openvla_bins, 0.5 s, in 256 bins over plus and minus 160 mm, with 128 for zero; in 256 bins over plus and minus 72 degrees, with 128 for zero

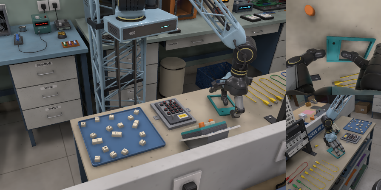R 364 60 1142, -2 81 59, -17 -58 79, 44, tips 0 -35 158, 30 125 157, 0 33 160, -30 124 157. Camera 686, 1 -84 -55

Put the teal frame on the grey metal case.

128 133 131 128 128 128 73 128 129 127 128 128 128 128 127 128 128 128 128
